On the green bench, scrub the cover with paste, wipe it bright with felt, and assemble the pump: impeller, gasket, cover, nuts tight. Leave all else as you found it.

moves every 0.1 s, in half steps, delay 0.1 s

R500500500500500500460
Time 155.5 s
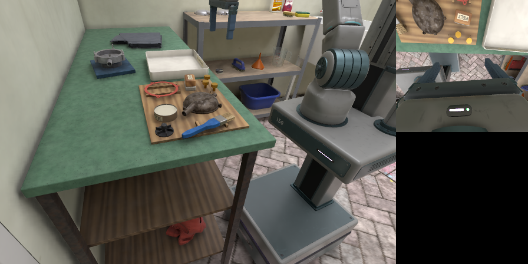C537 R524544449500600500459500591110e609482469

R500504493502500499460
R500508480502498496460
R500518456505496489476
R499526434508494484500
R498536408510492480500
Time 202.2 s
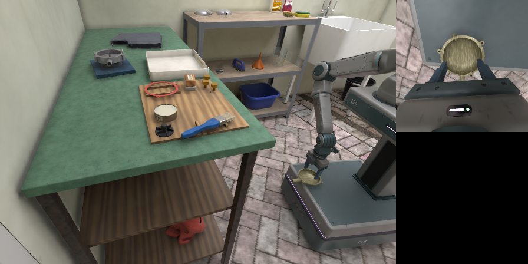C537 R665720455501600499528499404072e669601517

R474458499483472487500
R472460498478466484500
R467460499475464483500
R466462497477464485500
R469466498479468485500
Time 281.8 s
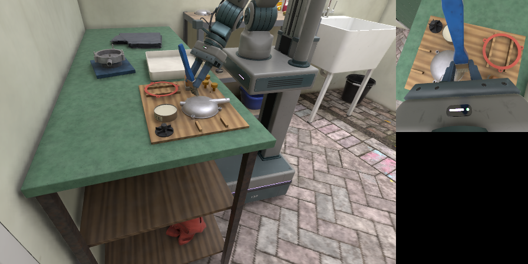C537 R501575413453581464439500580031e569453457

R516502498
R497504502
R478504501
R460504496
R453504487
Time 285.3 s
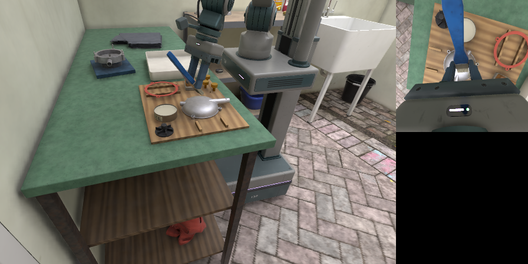C537 R502570400480597485440500580031e552452462

R548516450537500449500
R548522453537500449500
R549526455537500449500
R547528456535500453500
R542532462531500458500
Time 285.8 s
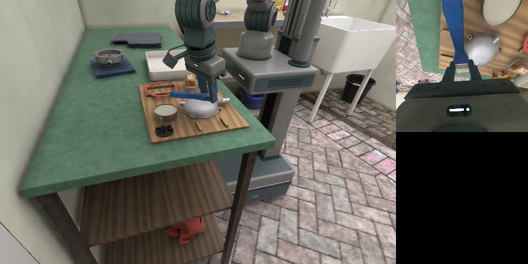C537 R514575387525595518439500580031e537469444

R537534469527500466500
R526538478518500477500
R518540484509500486500
R510534493504502492500
R503526498
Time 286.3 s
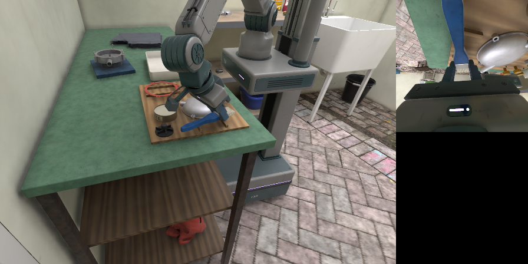C537 R522584381545582534439501580031e529491430

R500516500500500500500
R501510502
hold
hold
hold
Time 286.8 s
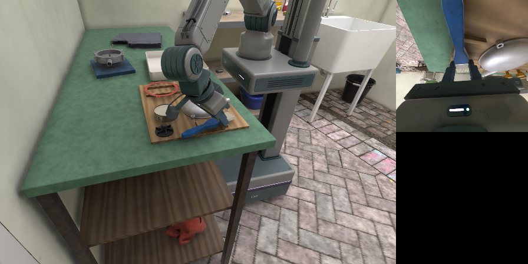C537 R522587381546582534440501580031e528494429

R500500500500500500512
hold
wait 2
R500498500
R500494500
R500490500
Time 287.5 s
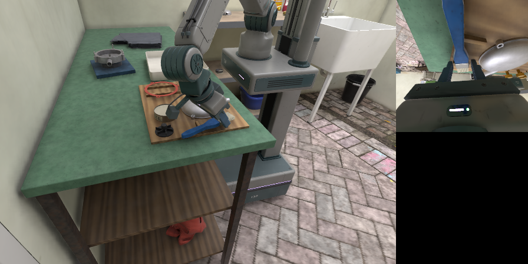C537 R522587381546582534440501580043e528494428

R500482503
R497474507498496501500
R489466523496490505500
R483464542493480507500
R472466570487468512500
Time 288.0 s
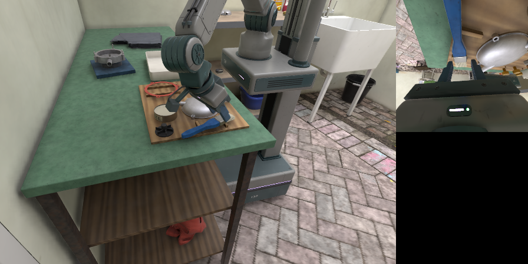C537 R521582382544583535437501578043e529490431

R464472590482458516511
R455478604478452518500
R454486610476448518500
R453490613473446517500
R456492610471444514500
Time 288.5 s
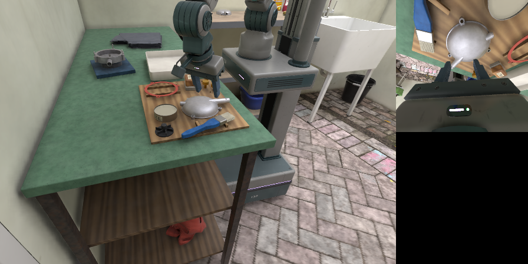C537 R512576405519593531413502550054e534468448

R458496609470444509500
R460502608472446506500
R463508599474452504500
R471512583477458502500
R481512558484470502500
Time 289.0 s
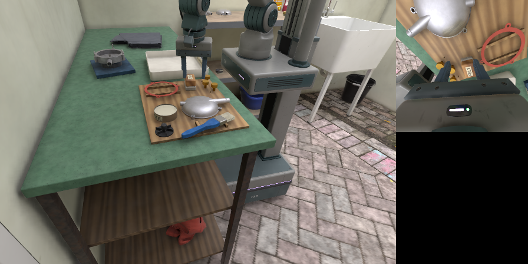C537 R501576433501600509400501504054e537452473

R487510537490480500500
R495506516
hold
R500500500500500500500
hold
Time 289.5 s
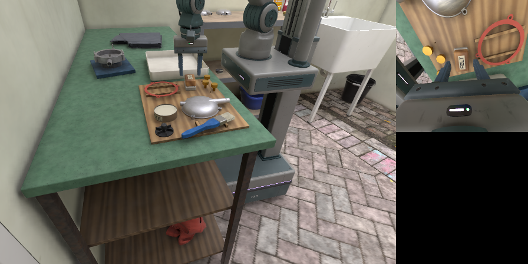C537 R498578441500600500401500488054e536450480

hold
R500504500
R500510500
R500518503500502500500
R500524503
R501528502
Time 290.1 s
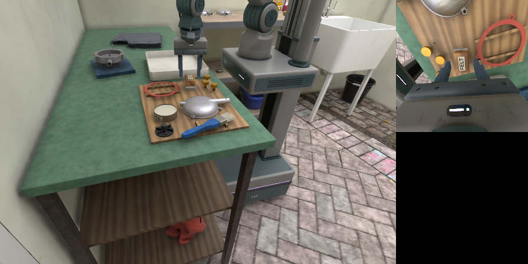C537 R498580441500600500401500488054e534451480

R500528500
R500522500
R500514500
R500506500
hold
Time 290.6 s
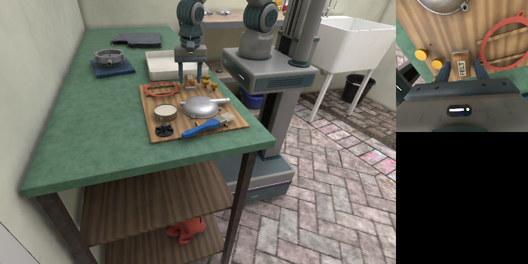C537 R498586442500600500401500489054e531454477

hold
R500500500500502500460
R500500500500500500460
R500500500500500500461
hold
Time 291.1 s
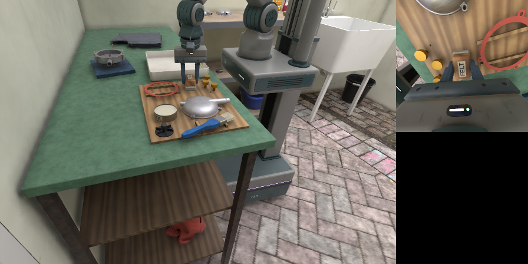C537 R498586442500600500401500489036e531454476

hold
hold
R500494500
R500488500
R500476500
R500466497
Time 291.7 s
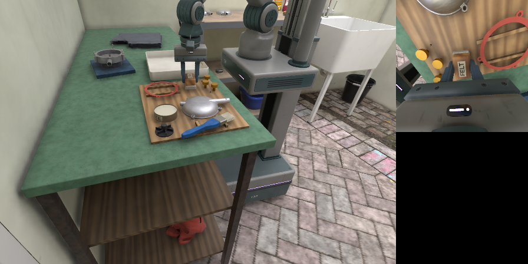C537 R498585442500600500401500489036e531453477

R504456482
R507454463
R513460436
R516472417e514504468
R519488400
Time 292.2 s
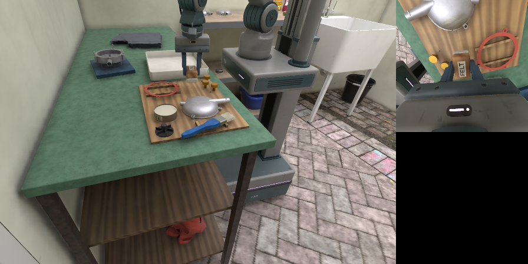C537 R500574430500600500401500489036e537451476

R521500396
R519512407
R515516425498500501500
R509516451
R504512472
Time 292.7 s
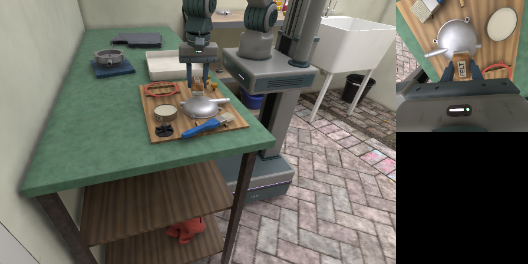C537 R504576409500600500401500489036e536456465

R502506489
hold
hold
hold
R497504510
R490514524
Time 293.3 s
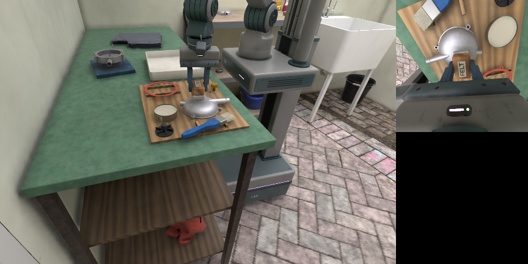C537 R505577407500600500401500489036e535457463

R478516518
R466510490
R466506473
R479504481
R504504505
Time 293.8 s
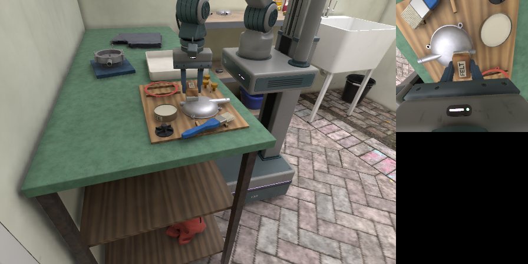C537 R499579407501600500401500489036e531459462

R527502527
R548502532
R560502521
R552502507
R528502502
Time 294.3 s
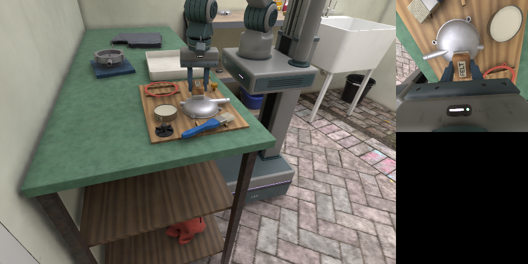C537 R506579411500600499401500489036e536456464

R493502500
R463502500
R444502491
R444502474
R458502469
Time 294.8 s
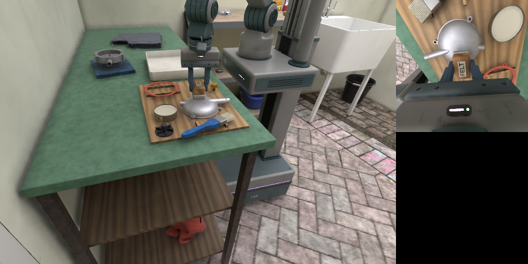C537 R504579411500600500401500489036e534457464

R479502481
R504502505
R527500527
R545502532
R558502519
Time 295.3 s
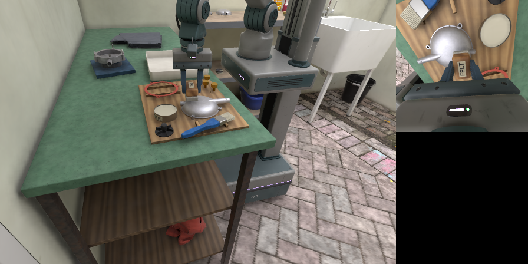C537 R501579409500600500401500489036e533458463

R551502505
R528502502
R493502500
R460502499
R443502489
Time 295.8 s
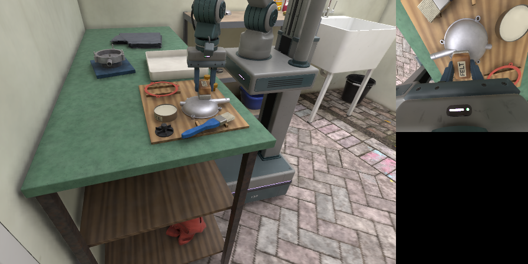C537 R509579411500600500401500489036e537456465

R441502473
R458502469
R479502481
R504502505
R527502527
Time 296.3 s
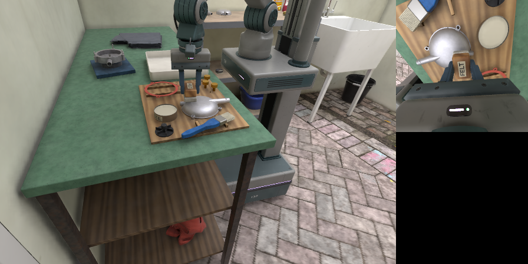C537 R499579406500600500401500489036e531460462

R547502530
R560502521
R551502505
R528502502
R493502500
